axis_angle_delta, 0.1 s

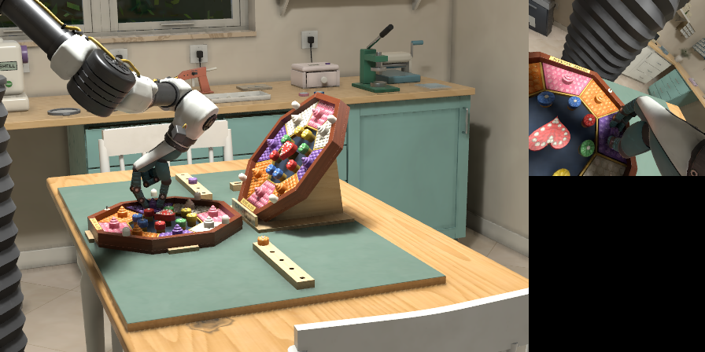R 255 -395 830, 0 0 -100, -22 98 0, 13, tips 14 32 125, 23 59 125, 6 60 125, -10 43 56, -22 42 51. Base. Camera -1392 -1274 1331, 91 34 -24, 35 -94 -2

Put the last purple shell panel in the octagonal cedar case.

position: 0.0 0.0 -0.3; gripper: 0.0; thumb: 0.1 1.2 -0.4; index: -0.1 -0.7 -0.3; middle: 0.0 -0.6 -0.2; ring: 0.0 0.0 0.0; little: 0.0 0.0 0.0
base: 0.0 0.0 0.0
